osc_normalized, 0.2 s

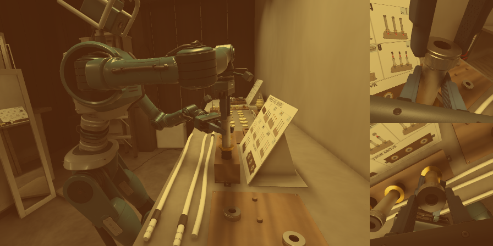R 455 -133 233, 0 0 -100, -51 -86 0, 45. L 457 -136 174, 51 -83 -22, -85 -52 0, 31. Base. Camera 229 -871 388, 10 97 -23, 99 -12 -7

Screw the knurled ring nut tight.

[-0.001, 0.002, -0.006, -0.001, 0.002, -0.651, 0.37, 0.000, 0.000, 0.000, 0.000, 0.000, 0.000, 1.00, 0.000, 0.000, 0.000]
